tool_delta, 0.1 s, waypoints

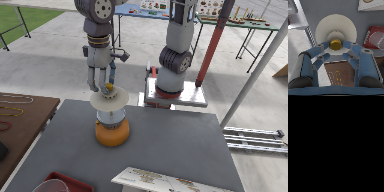R -115 347 445, 0 100 0, -19 0 -98, 36, tips 18 -26 146, 18 26 146, -18 25 146, -18 -25 147. Base. Camera 623, 5 66 75, 100 -8 0

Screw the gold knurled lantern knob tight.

R502509500500500440501t500500500i500499499m500500500r500500500 B500501500
